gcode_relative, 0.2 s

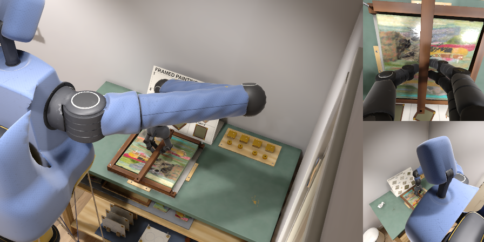R 518 -263 105, 0 0 -100, 0 100 0, 18, tips 0 -20 176, 15 20 178, -15 20 177. Base. Camera -646 -861 1571, 66 28 -70, 43 -90 5

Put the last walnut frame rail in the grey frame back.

G91 G1 X-17.8 Y-42.9 Z-0.6 A0.0 B0.0 C0.0 S2.8
